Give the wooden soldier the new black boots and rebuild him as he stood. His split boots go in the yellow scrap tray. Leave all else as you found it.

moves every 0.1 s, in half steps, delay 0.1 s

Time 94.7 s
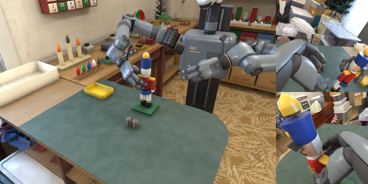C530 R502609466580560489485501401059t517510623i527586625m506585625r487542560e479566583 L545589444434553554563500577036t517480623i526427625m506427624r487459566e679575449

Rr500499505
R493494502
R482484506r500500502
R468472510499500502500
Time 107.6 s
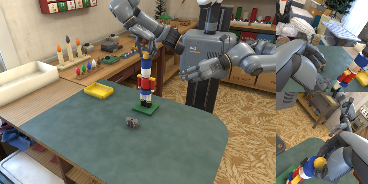C530 R504575466500600500598500482025t517526624i525568625m506568625r487540567e483545553 L545589444434553554563500578036t517480623i526427625m506427624r487459566e679575449

Rt501513496i499493498m500493497r500500497
Rt501515496i499493498m500492497r500500497
Ri499493498r500500497
R500498500500512500500r500500497
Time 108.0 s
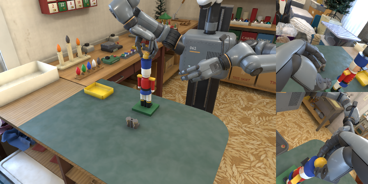C530 R504575466500600500599500487022t517527623i525566624m506567624r487540564e483545551 L545589444434553554563500577036t517480623i526427625m506427624r487459566e679575449

R502498501500530500500r500500497
R502498501500556500500r500500497
R502498501500584500500e495512573
R504498501500600500500t502515496r500501497
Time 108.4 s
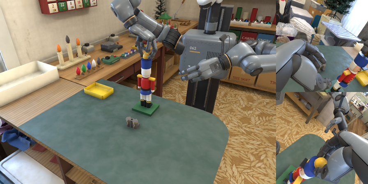C530 R504575466499600500585501448022t516527623i525566624m506566624r487540559e482547562 L545589444435553554563500577036t517480623i526427625m506427624r487459566e679575449

R504498501500608500500
R502498501501608498500
R504500501500608500500r500501499
R504500499500610500500e505500520
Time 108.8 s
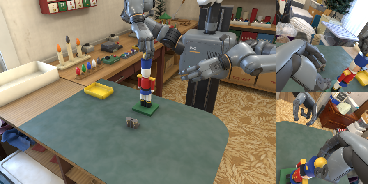C530 R504575466500600501530501404022t516528623i525566624m506567624r487541557e481551572 L545589444435553554563500577036t517480623i526427625m506427624r487459566e679575449

R504500501500608500500
R504500501502608501500
R502500499502610501500
R501500498501610502500e534432443
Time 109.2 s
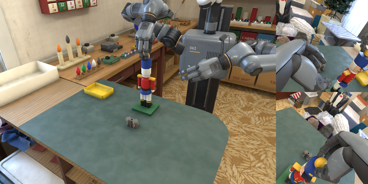C530 R504575466501600500450501414022t516528623i525566624m506567624r487542557e483548572 L544589445435553554563500577036t517480623i526427625m506427624r487459566e679575449

R500500500503610503500
R502500501504612501500e556426422
R500500500504612501500
R499500502504610501500e563446418
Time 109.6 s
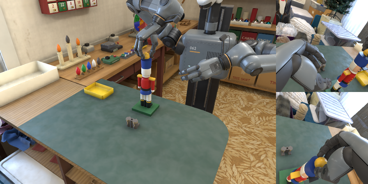C530 R504575465501600499402501479022t516528623i525567624m506567624r487542557e492534558 L545589444434553554563500577036t517480623i526427625m506427624r487459566e679575449

R499500502504610501500
R499498502502594501500t501507499i500496500m500496499
R499500502502570501500t499500500i500499500m500500501
R501500502502532501500t500499500i500501500m500501500
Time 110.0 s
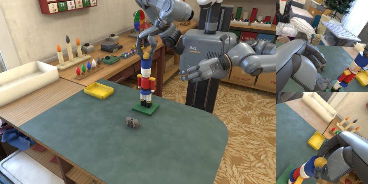C530 R504575465500600500417501556023t517527623i525567625m506568625r487542557e505525540 L545589444434553554563500578036t517480623i526427625m506427624r487459566e679575449

R501500502502486501500t500499500i500502500m500502500
R501500502500446500500t500498499i500502499m500502499e480504536
R501498502498416499500t500497500i500502500m500503500
R501498502498398499500i500502500
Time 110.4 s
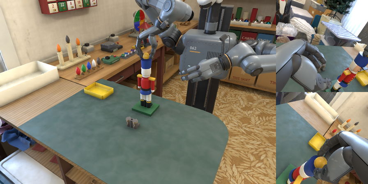C530 R504575465500600500406500534028t517525623i526570624m506570625r487542557e503526542 L545589444434553554563500577036t517480623i526427625m506427624r487459566e679575449

R501500502498392499500e441544582
R501500502498390499500t500499500m500501500r500499502
R501500502500390500500t500499500r500499505
R501500502500392500500r500499505
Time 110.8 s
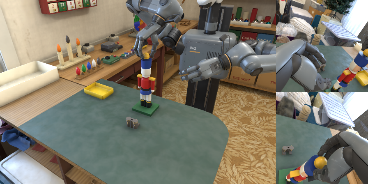C530 R505575466500600500411500454031t517523623i526571625m506572625r487541558e491535559 L545589445434553554563500577036t517480623i526427625m506427624r487459566e679575449

R502500501498390499500t500499500i500501500r500499506e464566565
R500500500498392499500t500499500
R498500501499392498500r500500503
R496500501501392498500
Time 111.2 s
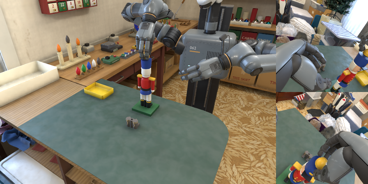C530 R505575466499600501474500404033t516522623i526572625m506572625r487540565e483549573 L545589445434553554563500577036t517480623i526427625m506427624r487459566e679574449

R496500499499392498500r500500501 L501500498
R498500499499392498500r500500501e502486476
R498498499501392498500
R498498499500392500500t500504500i500495500m500495500r500500501
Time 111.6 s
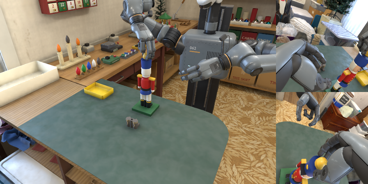C530 R504575466499600500562500421033t516522623i526572625m506572625r487540566e482549569 L545589445434553554563500577036t517480623i526427625m506427624r487459566e679575449

R499500498501392498500
R501500498502406499500t500504500i500495500m500494500e510476418
R500500500502430499500t500503500i500495500m500499499
Rt500501500i500499500m500499499
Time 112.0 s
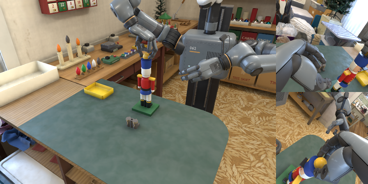C530 R504575466499600500596500474025t517525623i525567625m506567625r487540567e483546556 L545589444434553554563500578036t517480623i526427625m506427624r487459566e679575449

R501500502501512498500t501507499i500497499m500496499r500500498
R501500502500552500500t501510498i500496499m500495499r500500497
R501500502502586501500i500496499e494512575
R501500502502604501500t502511497i500495499m500495498r500500497
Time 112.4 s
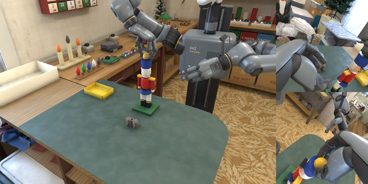C530 R504575466500600500590500457023t516527623i525566625m506567625r487540564e482546557 L545589444434553554563500577036t517480623i526427625m506427624r487459566e679575449

R503500503500608500500t502512497i500494498m500494498r500500497
R504500501498610499500t502513496m500492497r500500497 L499500502
R504500501500610500500r500500497
R504498501500608500500t502512497
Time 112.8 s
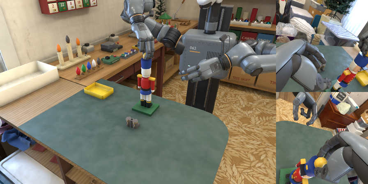C530 R504575466500600501530501405022t516528623i525566624m506567624r487540561e481551573 L545589444434553554563500577036t517480623i526427625m506427624r487459566e679575449

R504500499500610500500i499493498r500501497e509482498
R504500499500610500500
R504498501500612500500
R502500501501612502500m500493498r500501499
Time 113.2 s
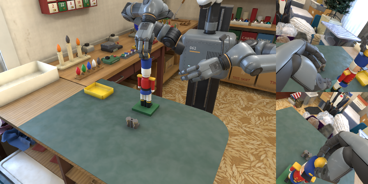C530 R504575466501600500450501413022t516528623i525566624m506567624r487541558e483548572 L545589445435553554563500577036t517480623i526427625m506427624r487459566e679575449

R501500498501610502500
R501500498502610501500
R501500498502612501500e561434419
R500500500501612502500e571440420
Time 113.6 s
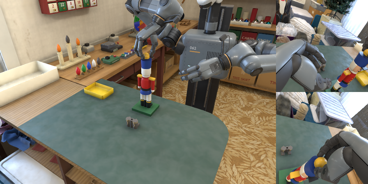C530 R504575465501600500402501479022t517528623i525566624m506567624r487542557e490535558 L545589444434553554563500577036t517480623i526427625m506427624r487459566e679575449

R501498502501610502500
R499500502502596501500t501506499i500497500m500496499
R500500500502570501500t499500500i500499500m500499500e542482451
Rt500499500i500501500m500501500
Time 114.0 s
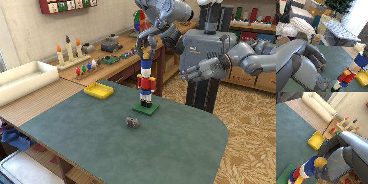C530 R504575465500600500417500555023t517527623i525567625m506567625r487542557e505525540 L545589444434553554563500578036t517480623i526427625m506427624r487459566e679575449

R501498502500488500500t500499500i500502500m500502500e504494509
R501500502500448500500t500498500i500502500m500502500
R501500502500414500500t500497500i500502500m500503500
R501500502498396499500i500502500
